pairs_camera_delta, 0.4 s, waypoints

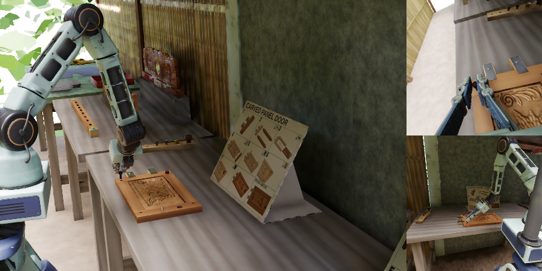R -283 111 1991, -23 43 87, 94 -13 32, 12. Base. Camera 686, -5 -96 -26

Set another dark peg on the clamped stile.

position x=+0 y=+10 z=+1 grip=-6 | base forward=+0 left=+0 turn_left=+0.0
